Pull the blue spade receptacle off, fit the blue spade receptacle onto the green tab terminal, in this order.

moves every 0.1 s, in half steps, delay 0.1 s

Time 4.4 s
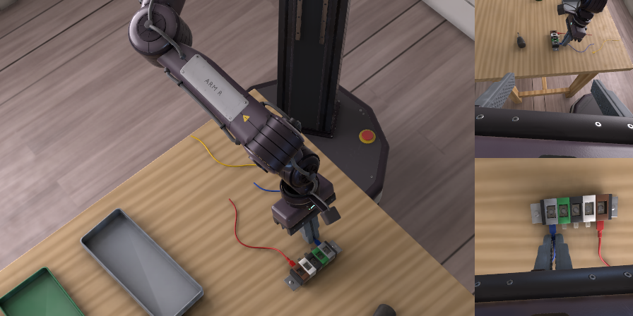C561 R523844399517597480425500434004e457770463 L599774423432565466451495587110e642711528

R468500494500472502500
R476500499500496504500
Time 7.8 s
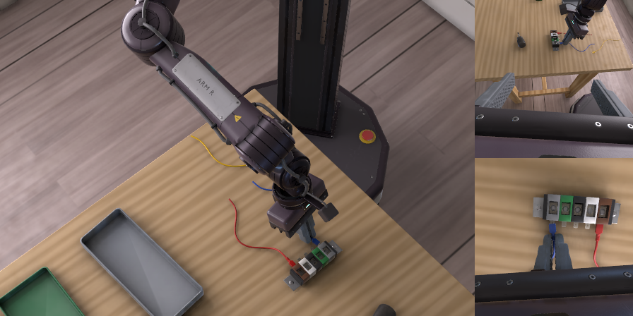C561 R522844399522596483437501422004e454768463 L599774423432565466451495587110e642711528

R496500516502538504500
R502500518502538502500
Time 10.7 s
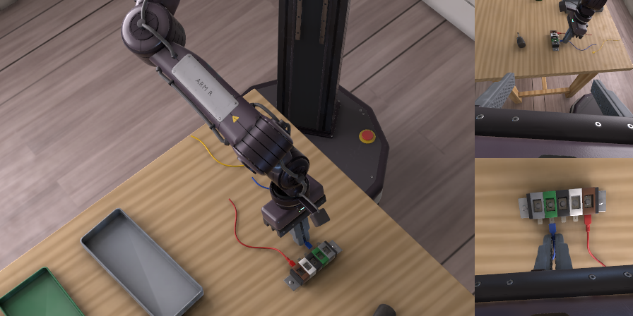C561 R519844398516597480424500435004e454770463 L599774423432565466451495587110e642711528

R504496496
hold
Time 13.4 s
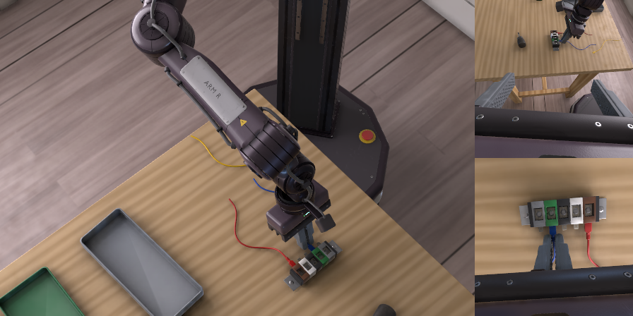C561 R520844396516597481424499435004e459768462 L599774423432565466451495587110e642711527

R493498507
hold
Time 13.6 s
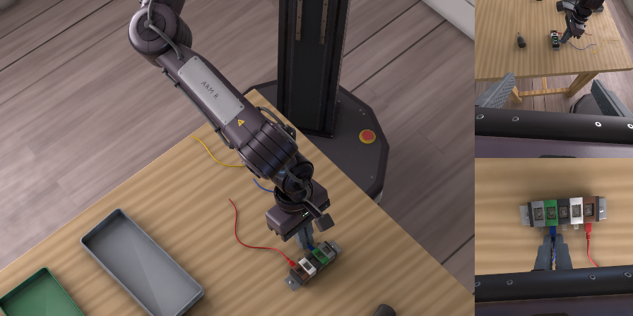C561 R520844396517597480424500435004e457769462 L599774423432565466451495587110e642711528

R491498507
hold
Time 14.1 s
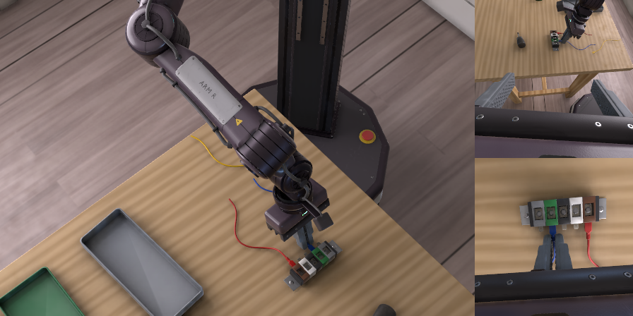C561 R520844396517596480424500435004e456769463 L599774423432565466451495587110e642711528

R498498502 L500498504
hold
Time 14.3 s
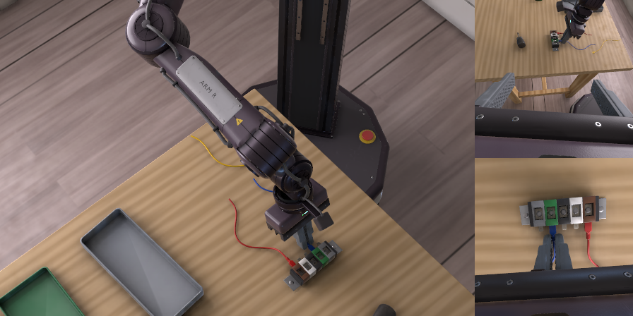C561 R520844396517596480424500435004e456769463 L599774423432565466451495587110e642711528

R498498502
L500498502
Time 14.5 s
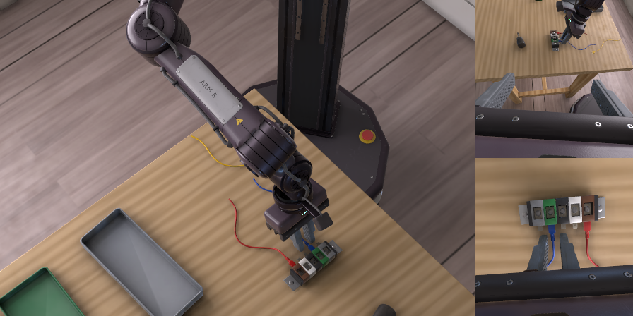C561 R520844396517597480424499435016e457769463 L598774423432565466451495587110e642711528

R500494504
R495484507500500500540
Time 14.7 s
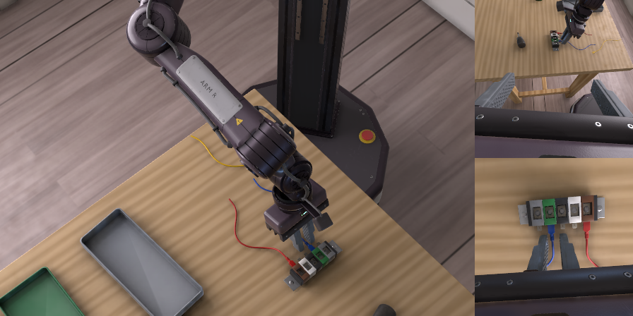C561 R520844396516597480424499435016e457769462 L599774423432565466451495587110e642711528

R491466511500500500540
R488450513500500500540
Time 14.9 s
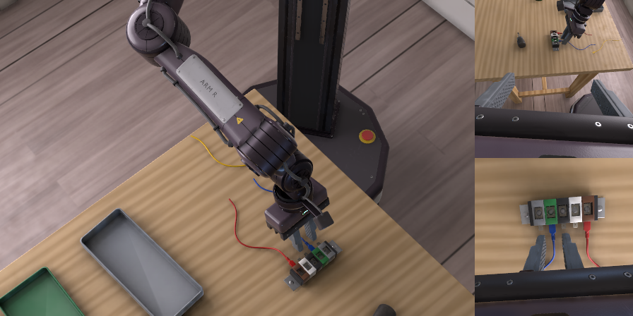C561 R520843396516597480424499435030e456768462 L599774423432565466451495587110e642711528

R486438517e481466494 L498498504
R486434518e475452493
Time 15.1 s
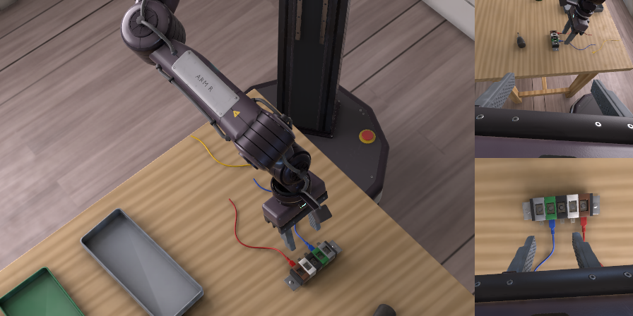C561 R519838397516597480424499435059e454767462 L599774423432565466451495587110e642711528

R486438517e479448494
R488448517e480454498
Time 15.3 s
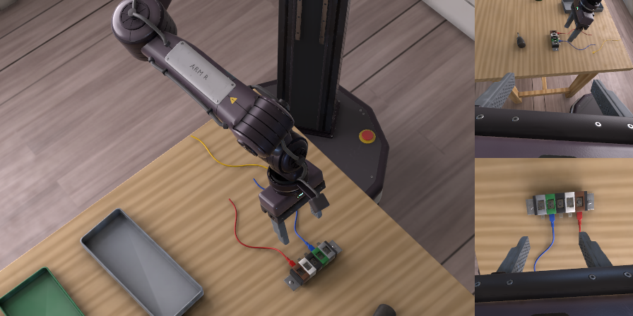C561 R517830399516596480424499435070e451762462 L599774423432565466451495587110e642711528

R492464513e488466499
R493478507e498480498
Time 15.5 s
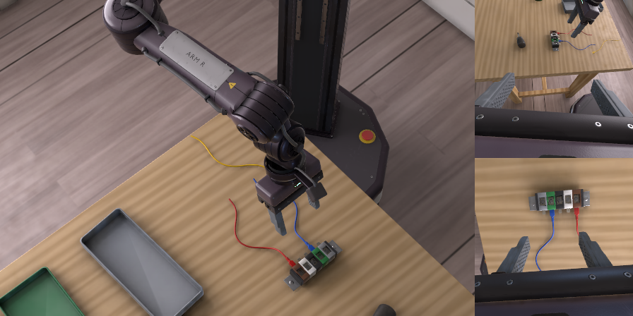C561 R516825401516597480424499435070e448756461 L599774423432565466451495587110e642711528

Re502488498
hold
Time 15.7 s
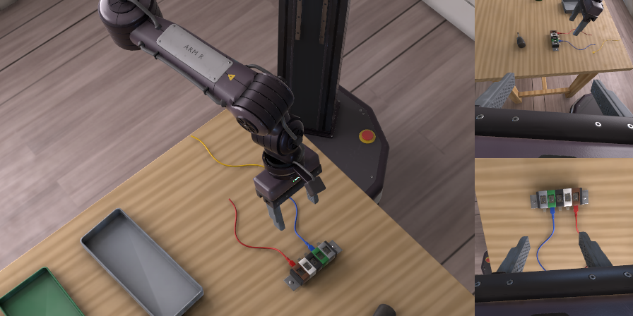C561 R516822401516597480424499435070e447754461 L599774423432565466451495587110e642711528

R500498504
hold
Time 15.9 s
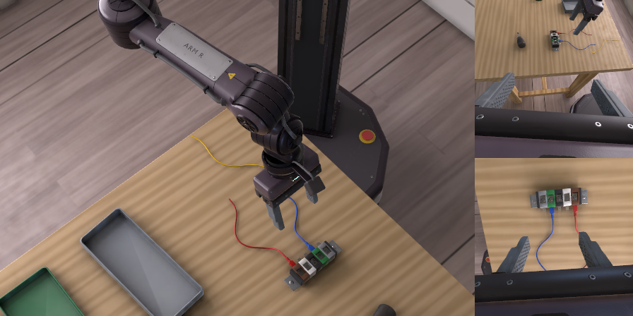C561 R515822401516597480424499435070e447753461 L599774423432565466451495587110e642711528

hold
hold
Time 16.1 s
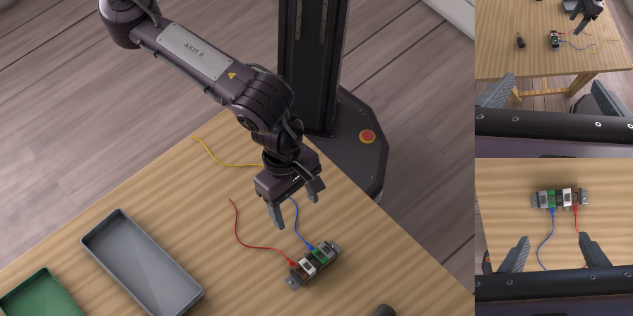C561 R516822401516597480424499435070e447753461 L599774423432565466451495587110e642711528

hold
hold
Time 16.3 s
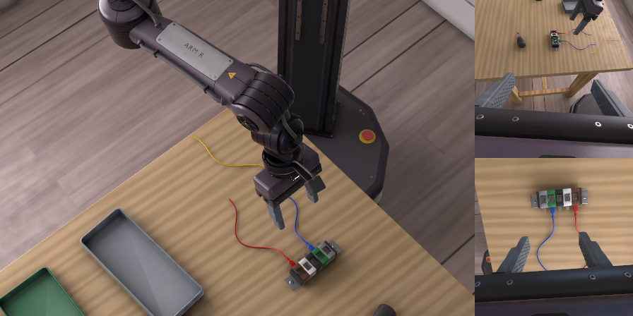C561 R516822401516597480424499435070e447753461 L599774423432565466451495587110e642711528

hold
hold
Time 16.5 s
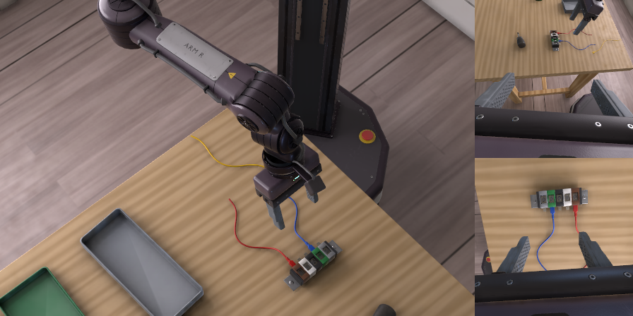C561 R516822401516597480424499435070e447753461 L599774423432565466451495587110e642711528

hold
hold
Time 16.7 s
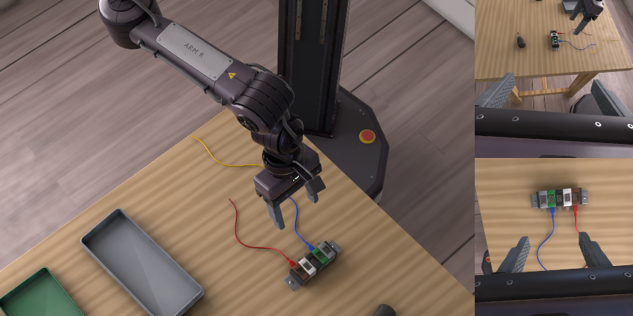C561 R516822401516597480424499435070e447753461 L599774423432565466451495587110e642711528

done
